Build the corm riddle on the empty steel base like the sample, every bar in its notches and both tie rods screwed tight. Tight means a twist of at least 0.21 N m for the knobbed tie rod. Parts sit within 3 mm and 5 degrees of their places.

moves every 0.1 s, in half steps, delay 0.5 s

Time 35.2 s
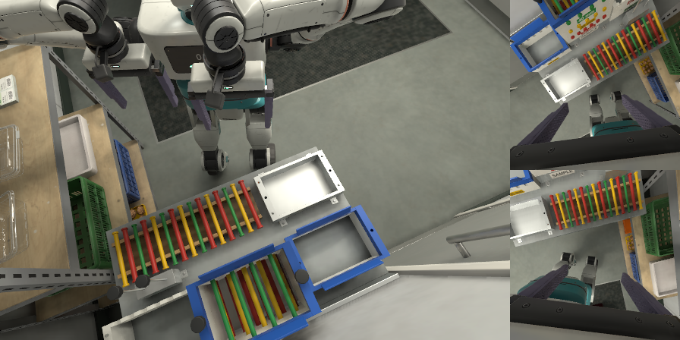C568 R424636354500600500400500500128e352585367 L485627331500600500400500499128e551574363

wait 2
R498500498500502500500
R494500496498504500500
R490498493498508502500
R485498491498510502500e495492516
R481498489496512502500e493488524
R477498487494516504500e491490524
R473498485494520504500e491492524
R469496484494522504500e488490531
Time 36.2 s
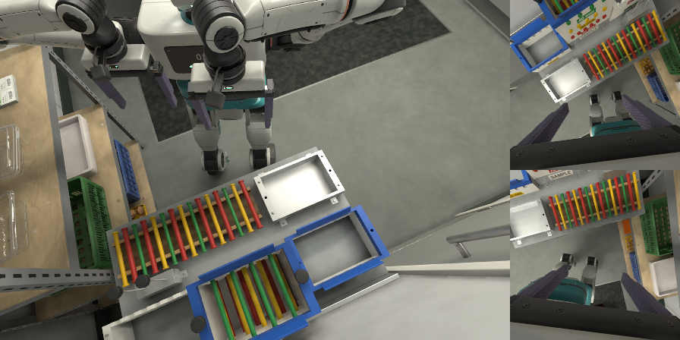C568 R423636353500600499400500503128e351585368 L485627331500600500400500499128e551574363

R463494482494524502500e486492535
R459494482492526502500e484494539
R455494482492528502500e484494541
R451492485492530502500e482496543
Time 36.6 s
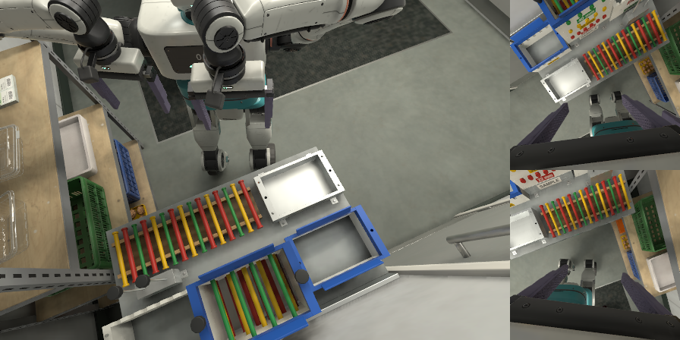C568 R418636350497600496401498515128e349583374 L485627331500600500400500499128e551574363

R447492485492532500500e480500547
R443494487492534500500e481502549
R441494489492536498500e481506551
R442494493492536496500e479510551
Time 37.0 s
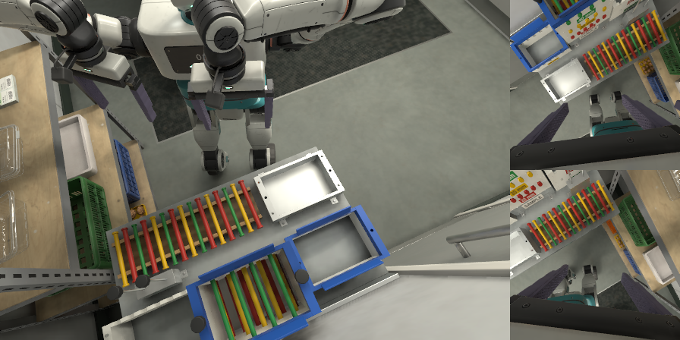C568 R409634346494600492406497535128e346582382 L485627331500600500400500499128e551574363

R440496495492538494500e479514551
R438500497494538494500e479518551
R438504499496538492500e481524549
R442508501495536490500e478530547
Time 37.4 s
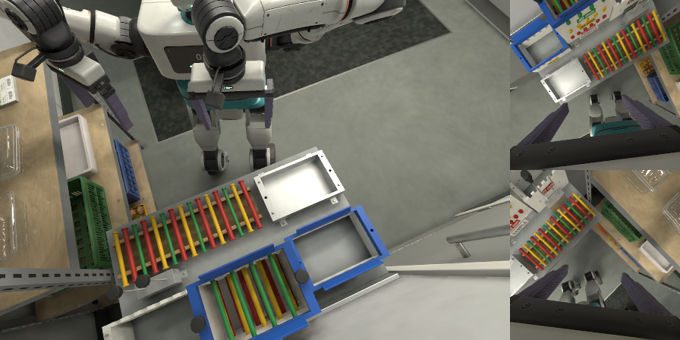C568 R396633344492599488419501558128e341582393 L485627331500600500400500499128e551574363

R444512505495536488500e478534545
R448516507497534488500e478538541
R454522504497532486500e482540535
R458526504499532486500e482544531
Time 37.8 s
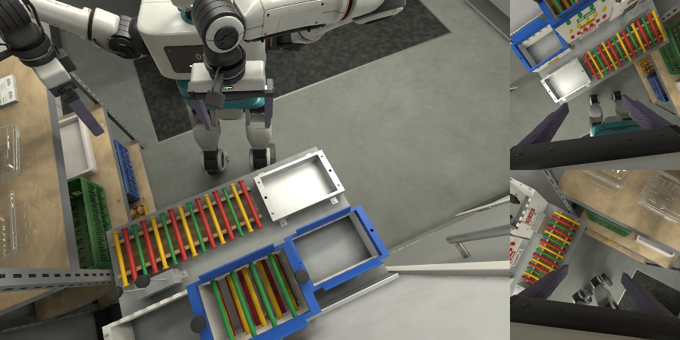C568 R383633343494599485440508579128e336587404 L485627331500600500400500499128e551574363

R464530504501530484500e483546523
R472534501501526484500e483550517
R480536501503524484500e485548511
R488538499505522484500e486548505
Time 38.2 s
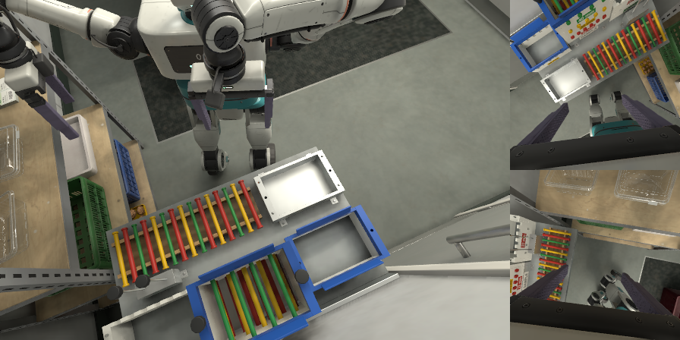C568 R371636344501599483464516592128e331596413 L485627331500600500400500499128e551574363

R494540494505520486500e488546499
R500540492505516488500e489544491
R508538492507514488500e491542480
R511538489507512490500e491544476
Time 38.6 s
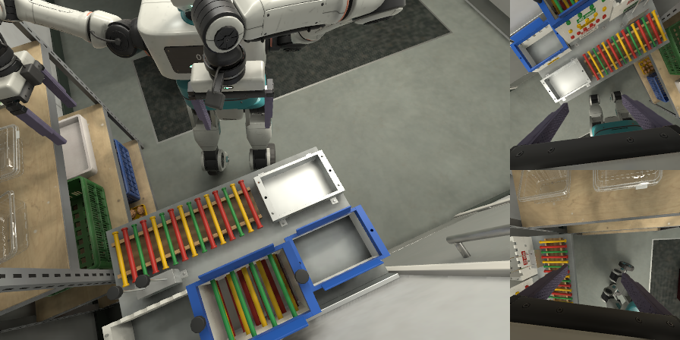C568 R365644344511598483486518597128e327608417 L485627331500600500400500499128e551574363

R515536485508508492500e493538472
R519532485508506494500e494528470
R521530485508506496500e494524468
R521528485508506498500e496520466
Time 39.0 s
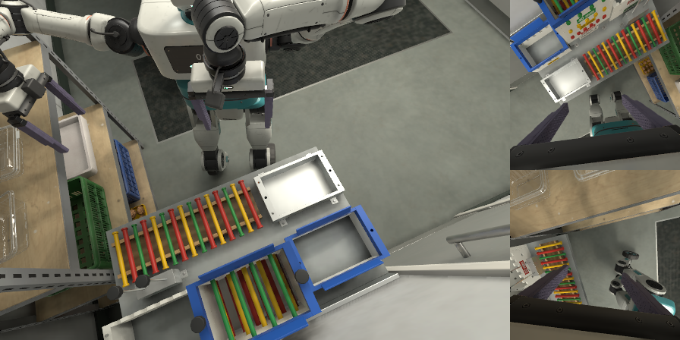C568 R365652343520597485501515599128e325618416 L485627331500600500400500499128e551574363

R521526485506504500500e500516466
R521522487506502500500e500512466
R519520487506502502500e502508466
R517518487506504506500e502498468 Le502498500
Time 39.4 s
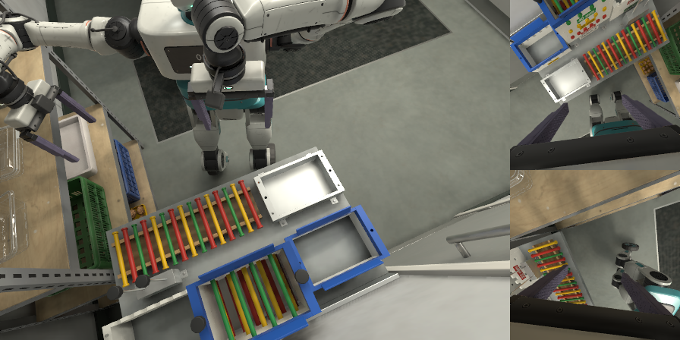C568 R369660339525596490508509599128e323625409 L485627331500600500400500499128e551574363

R515516487504504508500e506494470
R513512487505504510500e504488466 Le500502500
R509510489505502510500e506488470
R506510492505502510500e507488476
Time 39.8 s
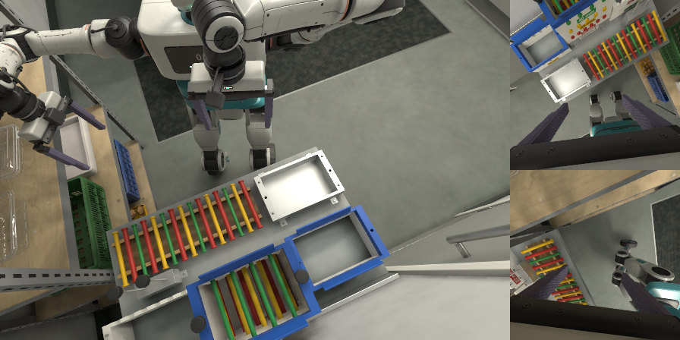C568 R373665336524597494510503599128e324628401 L485627331500600500400500499128e551574363

R502508492503504510500e505486482
R500504492503504510500e505484482
R500504494503504510500e505484484
R498504494501504510500
